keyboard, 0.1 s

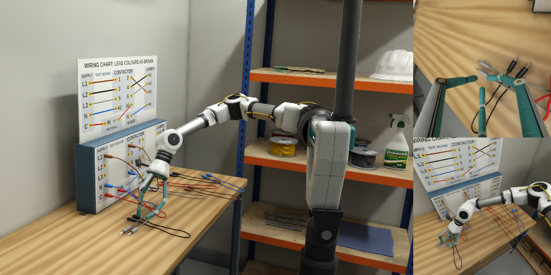R -201 618 1321, -28 82 -50, 39 57 72, 27, tips 0 -20 199, 17 10 200, -17 10 200. Base. Camera 1525, 1 24 97, 100 -5 0

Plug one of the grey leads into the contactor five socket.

> a5 f8 s6
